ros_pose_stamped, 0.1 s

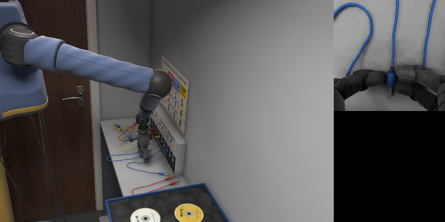R 661 -190 2, 6 -1 -100, 23 97 0, 18, tips 0 -20 158, 15 20 159, -15 20 160. Base. Camera -65 -1661 1144, 45 77 -45, 88 -48 6
pose: {position: {x: 0.6605, y: -0.1904, z: 0.0020}, orientation: {x: 0.116, y: 0.993, z: -0.003, w: 0.032}}
gripper: {position: 0.0178}
thumb: {thumb_x: 0.0000, thumb_y: -0.0204, thumb_z: 0.1582}
index: {index_x: 0.0152, index_y: 0.0198, index_z: 0.1589}
middle: {middle_x: -0.0152, middle_y: 0.0199, middle_z: 0.1603}
base: {forward: 0.0000, left: 0.0000, turn_left: 0.000}

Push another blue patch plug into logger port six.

pose: {position: {x: 0.6604, y: -0.1910, z: -0.0007}, orientation: {x: 0.116, y: 0.993, z: -0.008, w: 0.031}}
gripper: {position: 0.0087}
thumb: {thumb_x: 0.0000, thumb_y: -0.0159, thumb_z: 0.1580}
index: {index_x: 0.0152, index_y: 0.0166, index_z: 0.1598}
middle: {middle_x: -0.0152, middle_y: 0.0153, middle_z: 0.1603}
base: {forward: 0.0000, left: 0.0000, turn_left: -0.001}
